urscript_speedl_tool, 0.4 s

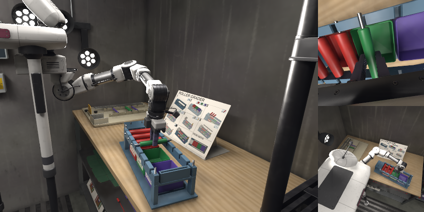R -9 379 802, -5 99 14, 37 15 -92, 21. Base. Camera 516, 1 27 96, 100 -4 0

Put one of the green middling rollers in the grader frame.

speedl(in_tool([0.000, 0.005, 0.033, 0.00, 0.00, 0.00]), a=5)
rq_move(255)
set_base([0.000, 0.000, 0.000])
